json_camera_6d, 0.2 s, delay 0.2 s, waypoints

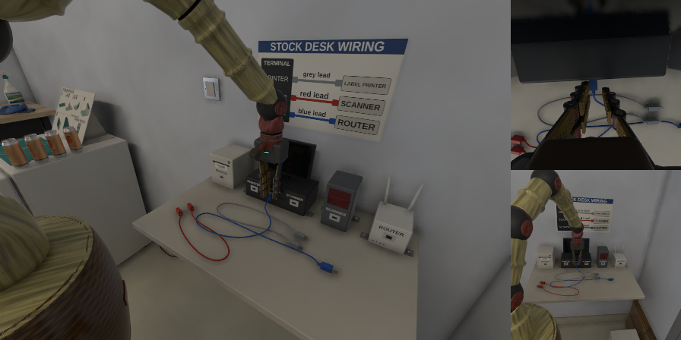R 49 69 740, 2 87 50, 83 26 -49, 23. Base. Camera 483, 1 -88 -47
{"arm": {"position": [0.049, 0.069, 0.740], "rotation": [0.557, -0.421, 0.716, 0.830, 0.262, -0.492], "gripper": 0.023}, "base": [0.000, 0.000, 0.000]}

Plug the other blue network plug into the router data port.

{"arm": {"position": [0.066, 0.076, 0.673], "rotation": [0.786, -0.393, 0.477, 0.615, 0.420, -0.668], "gripper": 0.019}, "base": [0.000, 0.000, 0.000]}
